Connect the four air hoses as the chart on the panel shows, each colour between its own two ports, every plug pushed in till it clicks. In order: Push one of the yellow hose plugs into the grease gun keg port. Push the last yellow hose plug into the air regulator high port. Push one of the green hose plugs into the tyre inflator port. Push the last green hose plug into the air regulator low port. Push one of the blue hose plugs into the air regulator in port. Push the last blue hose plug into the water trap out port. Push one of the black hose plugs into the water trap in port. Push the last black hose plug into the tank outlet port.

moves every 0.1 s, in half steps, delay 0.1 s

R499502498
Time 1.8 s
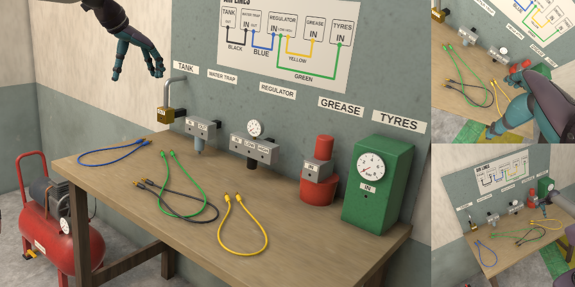C521 R451562529500600500577500564096t515488623i521606624m504606625r487607622l472604602e361502447

Rm500498500
Ri498500500m500481499r500489501l500498501
Ri496500500m500456485r500458494l502476507
Ri495500500m502445462r502437467l506446496
Rm502459456r503449447l507439468
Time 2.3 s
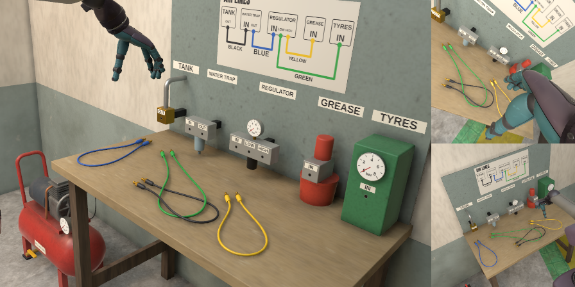C521 R451562529500600500577500564092t515488623i519606624m504584623r487590622l472598605e362502447

Ri498500500m502482469r502477457l505461455
Rl501489465
Rm500499494r500500496l500500486
Rm500500495r500500498l501500497
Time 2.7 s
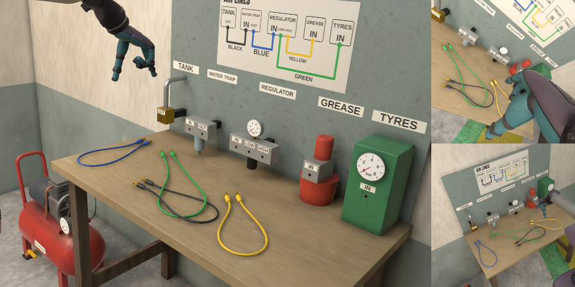C521 R451562529500600500577500564071t515488623i516605624m506543578r490540571l478538564e362502447

Rr500500498l501500498 B503500500
Rr500500498 B510501500
Rr500500498 B521502500
Rr500500498l500500498 B531504500
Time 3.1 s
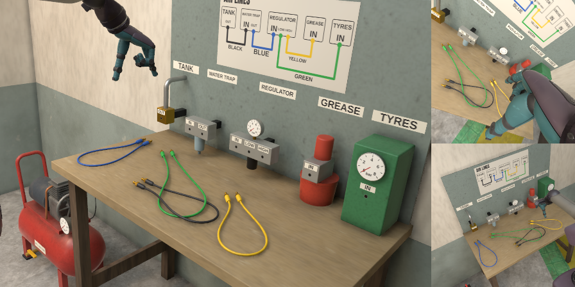C521 R452561529500600500577500564072t515488623i515605624m506543574r490539569l479538562e363502449

B540505499
B547505499
Rr500501499l500501499 B554506500
B560507500
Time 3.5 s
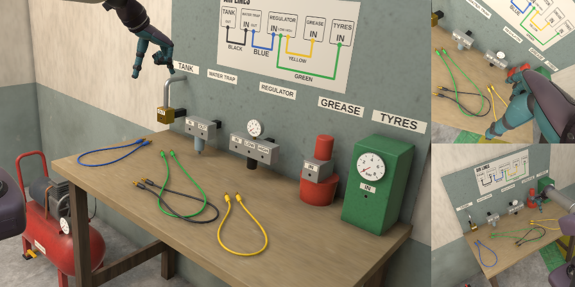C521 R464561540500600500577500564072t515488623i515605624m506543574r490539567l479538560e376502462

B563507499
B564507499
R495500497 B563507499
B562507500
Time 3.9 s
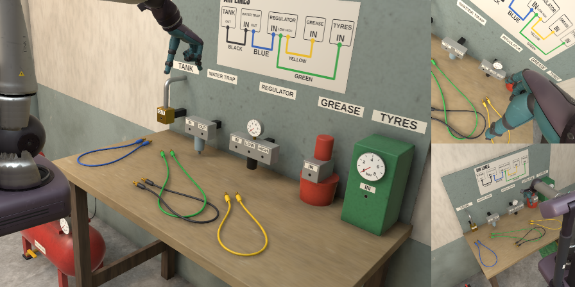C521 R484562561500600500577500564072t515488623i515605624m506543574r490540566l479539559e395502483

B558507500
B553505500
B546504499
B538503499
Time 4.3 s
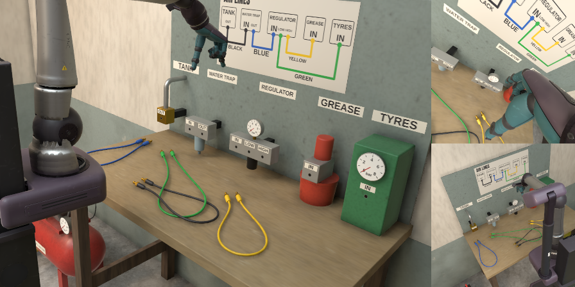C521 R503562582500600500577500564072t515488623i515606624m506543574r490540566l479539559e418502506

B530503500
B520502500
B509501500
hold
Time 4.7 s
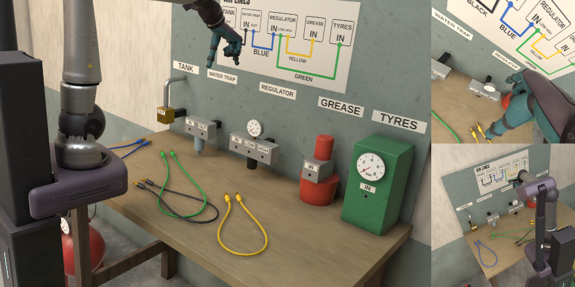C521 R511562590500600500577500564072t515488623i515606624m506543574r490540566l479539559e424502512

hold
hold
hold
hold
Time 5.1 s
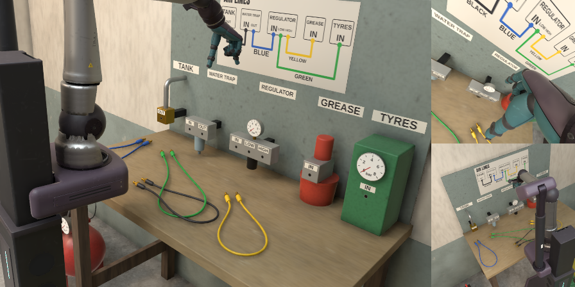C521 R511562590500600500577500564072t515488623i515606624m506543574r490540566l479539559e425502513

hold
hold
R502522490502502500500t500508502i500493502
R509550482503506503500t500512501i500489501
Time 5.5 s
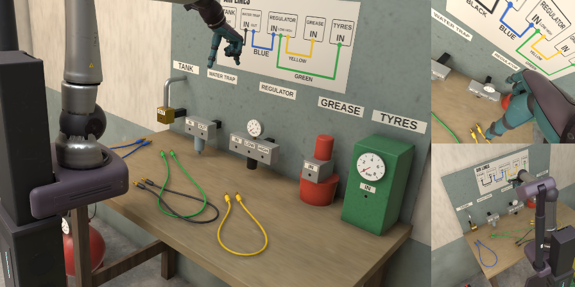C521 R511562590500600500577500564071t515488623i515605624m506543574r490540566l479539559e425503513

R516584471507510506500t500511501i500488501
R520610462511514507500t500511500i500488500
R523630456512518509500t500511500i500488500
R524642453514520510500t500512500i500488500
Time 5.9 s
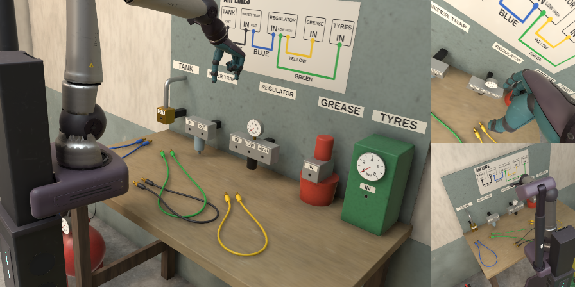C521 R513575586497600504580500560049t515503625i516589625m506543574r490540566l479539559e426503514

R525648451518522511500t500511500i500488500
R525650449520524511500t500510500i500488500
R525650449520526509500t500509500i500489500
R525646449520528509500t500509500i500495500
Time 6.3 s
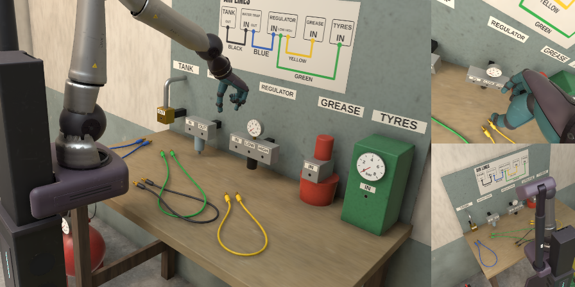C521 R517599580492599514586500550027t515516625i516574626m506543574r490540566l479539559e432503517

R522628454517524506500t500499500
R519606459515522506500t501508498i501489497m500500499r500500499l500500499
R515588467511518505500t500504500i499498500m500500501r500500499l500500501
R512580468511516505500t500510498i500493498m500500499l501500500
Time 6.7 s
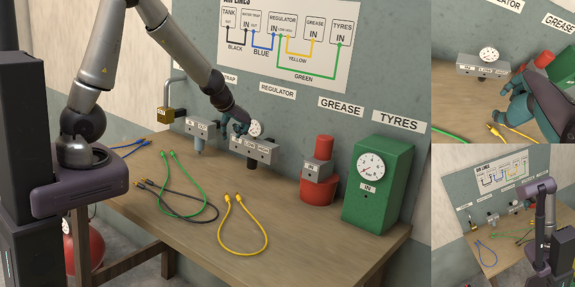C521 R521619574490597524592500539016t516523624i516565624m506543573r490540566l478539559e447507517

R512584468511514505500t499501500i499504501m500500501r500500501
R517588465514516503500e634592346
R520588462516516504500t500497501e626614344
R522586460516516502500e608626352
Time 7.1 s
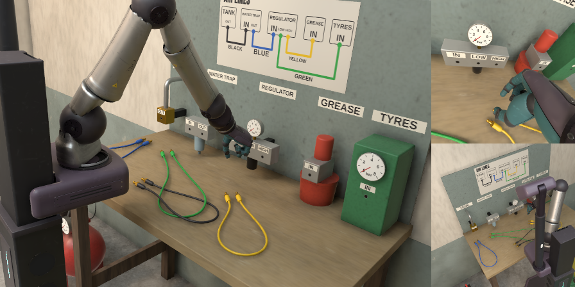C521 R523634569489595530595501531014t515526624i515568625m506543574r490540566l479539559e467516500

R525586457516516502500e588632365
R527584451514514502500e567628383
R527578449512512501500
R524564454508510500500
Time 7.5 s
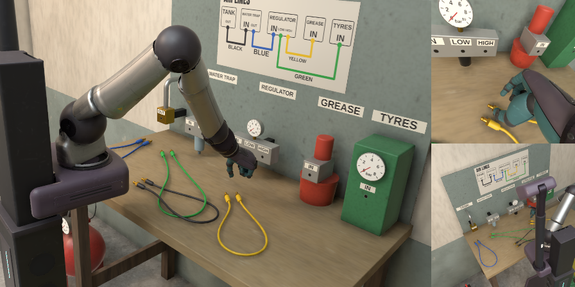C521 R528649561490592539597501523015t515525624i515568625m506543574r490540566l479539559e484540475

R518548463506508500500
R510530476
hold
hold
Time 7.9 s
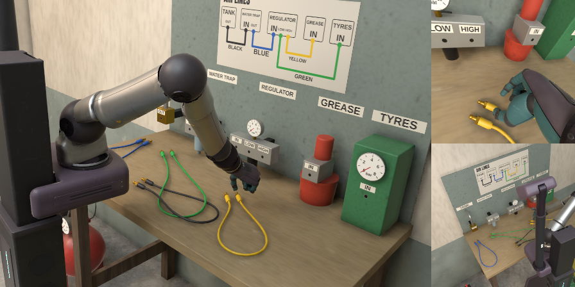C521 R531655556492591542598500520015t515525624i515568625m506543574r490540566l479539559e486549467

R498500500
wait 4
R496498499
hold
hold
hold
R496512509500502500500
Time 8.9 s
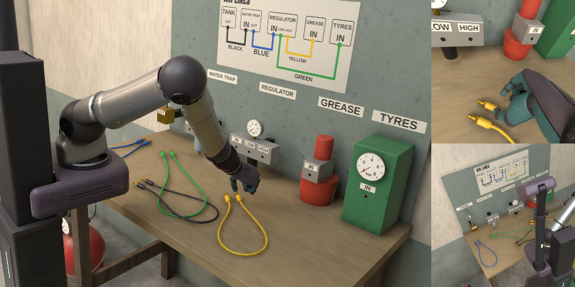C521 R531655556492591542598500520015t515525624i515568625m506543574r490540566l479539559e486549467

R494526517
R492538523
R492540523
R493538519
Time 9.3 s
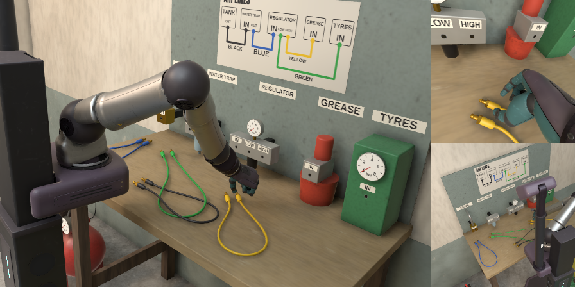C521 R530658558492591542598500519015t515525624i515568625m506543574r490540566l479539559e489553468

R494534517
R495528513
R495520511
R496512507
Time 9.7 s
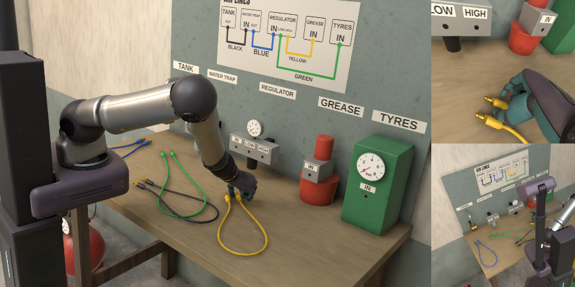C521 R530664561492591542598500519015t515525624i515568625m506543574r490540566l479539559e492560468

hold
R498502501
hold
hold
Rt500505500i500496500
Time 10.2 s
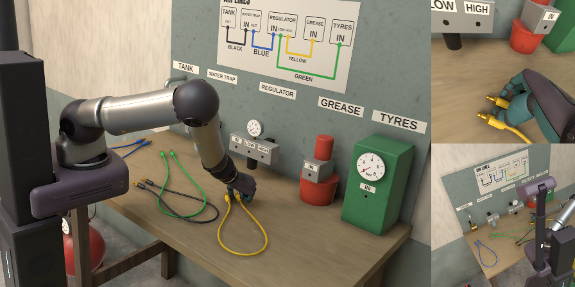C521 R529666562492591542598500519015t515525624i515568625m506543574r490540566l479539559e493561469

hold
Rt500505500i500496500
Rt499505500i500496500
Ri500496500
Rt499505500i500495500
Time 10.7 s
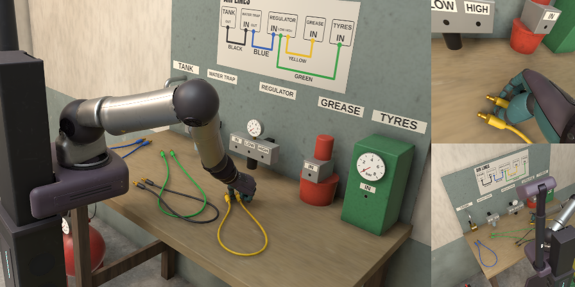C521 R529666562492591542598500519009t516529625i515564625m506543574r490540566l479539559e493561469

Rt499506500i500495500
Ri500495500
Rt500505498i501496499
Rt500514495i502488495m500500498r500500498l500500498
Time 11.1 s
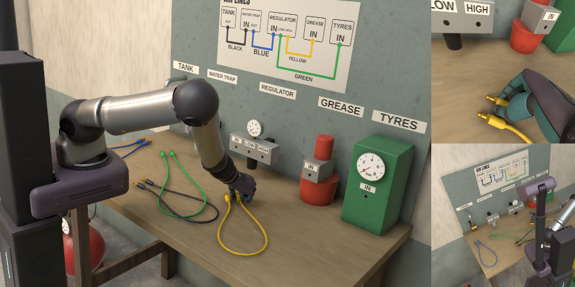C521 R529666562492591542598500519005t516532626i515560626m506543574r490540566l479539559e493561469

Rt501522491i504480491m500500497r500500497
Rt501524491i504479491m500500497r500500497l500500497
Rm500500497r500500497
Rt501516495i500485494m500500497r500500497l501500498
